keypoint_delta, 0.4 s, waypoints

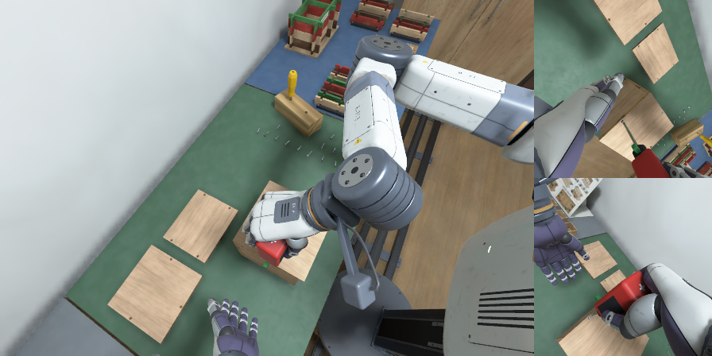R -1 442 106, -3 100 -4, -99 -2 10, 32, tips 30 24 123, 18 74 125, 3 68 124, -13 66 122, -27 68 110. L -51 505 46, 34 26 90, 39 -91 12, 31, tips 56 -103 74, 27 -145 95, 4 -154 102, -18 -145 97, -40 -123 85. Base. Camera 773, -3 88 47, 100 3 0

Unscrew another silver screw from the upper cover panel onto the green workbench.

R498511501490500503520502499t492537485i502475493m501492498l500500500 L498501501498504499502496500t500500500i500500501m500501501r500500500l500499499 B500500500
